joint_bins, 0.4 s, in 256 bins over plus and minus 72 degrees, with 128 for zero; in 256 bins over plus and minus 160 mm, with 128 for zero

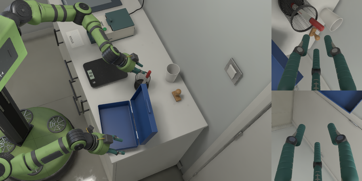R joints 61 30 -61 87 -129 59 -133, 658 -77 238, 60 36 -72, -16 93 33, 52. L joints 48 50 -56 99 -155 83 -132, 592 354 183, 54 38 -75, -21 92 32, 35. Torso joints 873. Camera 784 -448 1480, -11 46 -88, 92 37 8

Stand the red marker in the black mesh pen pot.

128 128 128 128 128 128 128 129 136 131 131 143 136 144 128 152 128
